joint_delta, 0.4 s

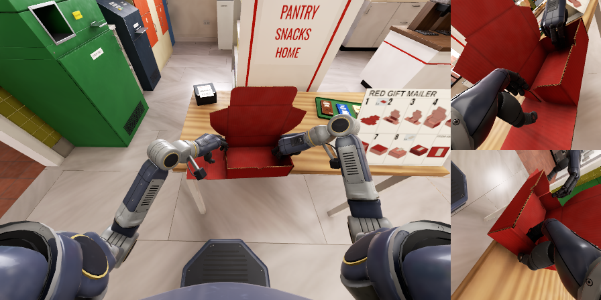R joints 58 45 -54 93 74 -96 -81, 471 -236 836, 29 -2 -96, -3 100 -3, 10, tips 15 33 125, 23 55 124, 6 60 124, -11 42 52, -22 41 51. L joints 45 27 -67 116 38 -67 -9, 456 28 866, 24 -25 -94, -65 67 -35, 49, tips 15 -13 124, 21 -82 126, 5 -72 124, -12 -81 121, -28 -83 109. Torso joints 491. Base. Head 0 52. Camera 103 3 1346, 62 0 -79, 0 -100 0

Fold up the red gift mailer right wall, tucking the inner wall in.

R503485491475493504482490t501511497i501500500m500501500r500500504l501500500 L491508504496501499507505t500500500i498504499m499486501r500500500l500500500 T498 B500500500 E499499
